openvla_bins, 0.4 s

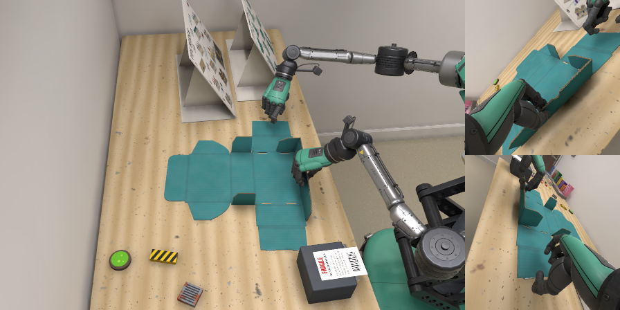R 153 -123 1445, -5 76 65, -42 57 -71, 25, tips 17 20 106, 16 74 108, 6 44 74, -10 40 66, -21 39 60. L 208 61 1240, -6 67 74, 97 20 -11, 0, tips 15 -35 123, 21 -49 125, 5 -47 125, -12 -47 122, -27 -49 109. Base. Camera 1001, 2 -68 -73

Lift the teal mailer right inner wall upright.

128 126 132 129 130 128 65 128 128 128 128 128 128 128 128 128 128 128 128 128 128 128 128 128 128 128 128 128 0 128 128 128 128 128 128 128 128 128 128 128 128 128 128 128 128 128 128
